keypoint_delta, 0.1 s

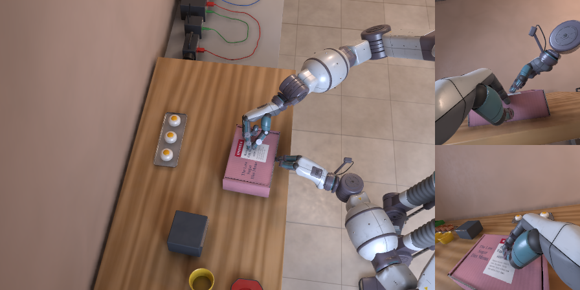R 111 1495 993, -16 67 -73, -99 -9 14, 0, tips 23 53 149, 29 66 156, 9 55 80. L 221 1532 944, -69 53 49, 64 77 7, 3, tips 21 -41 153, 24 -74 155, 9 -54 92. Base. Camera 1582, -1 83 55, 100 1 0

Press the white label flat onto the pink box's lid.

R515504495502500501502500501t498502499i500492497m500499499 L499500500503504501497497500t500500500i499497500m500500500 B500500500
